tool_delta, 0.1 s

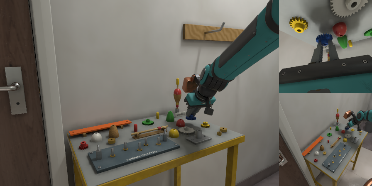R 226 236 780, -18 77 61, -96 0 -28, 17. Camera 289, 0 17 98, 100 2 0

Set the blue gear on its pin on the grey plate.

R483532456497500497483
